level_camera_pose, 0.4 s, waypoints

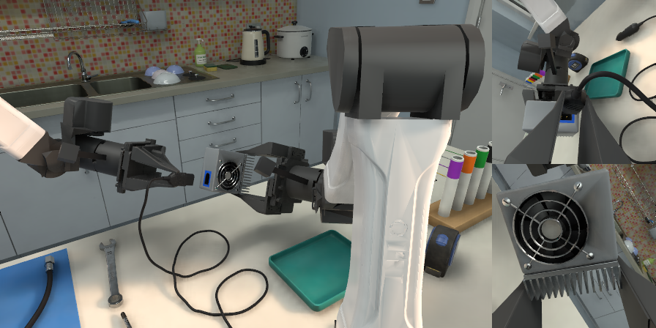R -21 284 556, -78 14 61, 18 -89 43, 70. L -123 245 471, 96 14 -26, -22 92 -32, 19. Camera 412, -1 43 90, 100 3 0
R495571389422514561518411543070 L469561368596514474478592468019

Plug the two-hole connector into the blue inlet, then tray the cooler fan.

R494571390422509562520410538060 L472562371595510470479590463009
